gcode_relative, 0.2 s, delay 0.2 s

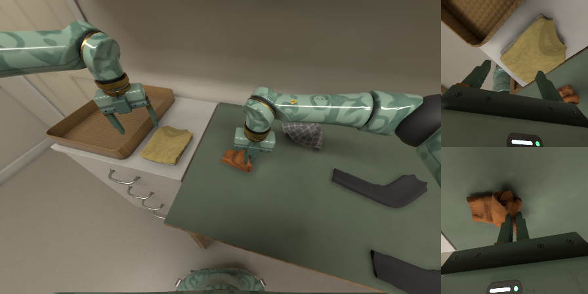R 485 -97 838, -1 1 -100, -17 -99 0, 8. L 542 258 940, -1 -1 -100, 35 -94 1, 90. Base. Head 0 50. Camera 194 0 1253, 64 0 -77, 0 -100 0

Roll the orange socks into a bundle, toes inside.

T1 G91 G1 X3.2 Y6.2 Z5.7 A-4.2 B0.9 C-1.4 S8.3
